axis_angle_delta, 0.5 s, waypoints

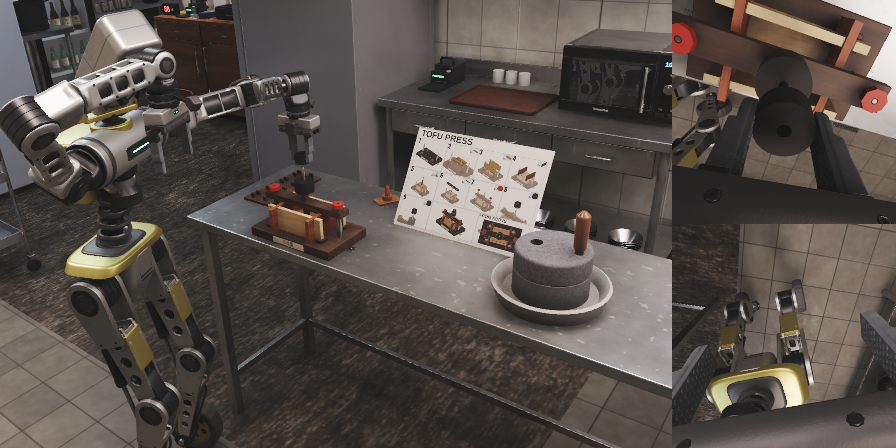R 302 -157 1260, 0 0 -100, 0 -100 0, 110. L 436 281 1103, 0 0 -100, 95 -30 0, 40. Base. Camera 1059 -1357 1760, -28 85 -45, 96 28 -6

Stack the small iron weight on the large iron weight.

right position: 0.0 0.0 0.0
left position: -0.1 0.1 -1.1; rotation: 0.96 -0.09 0.26 0.1; gripper: 3.0
base: 0.0 0.0 0.0
